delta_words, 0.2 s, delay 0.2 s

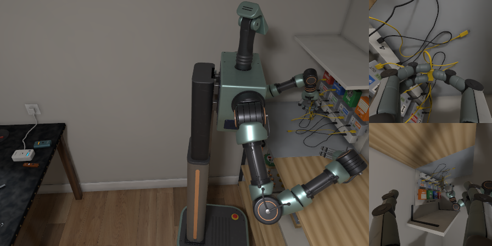R 641 810 844, 38 58 73, -89 0 46, 126, tips 0 -75 146, 12 74 147, -12 74 147. L 734 945 1377, 26 96 7, -88 21 43, 4, tips 0 12 129, 12 -7 130, -12 -11 131. Base. Camera 1096, 0 60 80, 100 0 0

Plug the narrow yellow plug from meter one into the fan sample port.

R right 0 tipaway 0t500500500i500500500m500500500 L right 23 up 31 near 9 tipaway 10 cw 33 tipright 4 close 4t500481486i500514491m500518490 B500500500
